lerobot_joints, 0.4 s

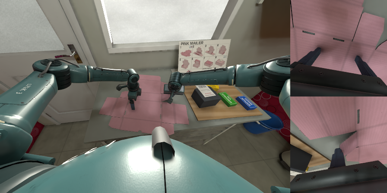R joints 92 20 -120 86 67 -61 80, 560 -114 53, 39 -12 -91, 7 99 -10, 0. L joints 82 26 -108 79 87 -68 -35, 507 132 15, 0 1 -100, 100 0 0, 110. Torso joints 427. Base. Head 7 49. Camera 103 9 532, 66 9 -75, 13 -99 0
{"right_j1.pos": 92.4, "right_j2.pos": 19.6, "right_j3.pos": -119.8, "right_j4.pos": 85.6, "right_j5.pos": 67.3, "right_j6.pos": -60.6, "right_j7.pos": 80.3, "right_grip.pos": 0, "left_j1.pos": 82.2, "left_j2.pos": 25.7, "left_j3.pos": -108.2, "left_j4.pos": 78.8, "left_j5.pos": 86.9, "left_j6.pos": -67.9, "left_j7.pos": -35.0, "left_grip.pos": 100, "t1.pos": 426.8, "forward.pos": 0.0, "left.pos": 0.0, "turn_left.pos": 0.0, "pan.pos": 7.4, "tilt.pos": 48.6}

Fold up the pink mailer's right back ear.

{"right_j1.pos": 91.5, "right_j2.pos": 17.4, "right_j3.pos": -115.2, "right_j4.pos": 84.6, "right_j5.pos": 69.2, "right_j6.pos": -58.9, "right_j7.pos": 81.6, "right_grip.pos": 0, "left_j1.pos": 80.7, "left_j2.pos": 25.1, "left_j3.pos": -108.9, "left_j4.pos": 77.7, "left_j5.pos": 86.2, "left_j6.pos": -66.5, "left_j7.pos": -35.1, "left_grip.pos": 100, "t1.pos": 425.5, "forward.pos": -0.1, "left.pos": 0.2, "turn_left.pos": 0.0, "pan.pos": 7.6, "tilt.pos": 48.6}
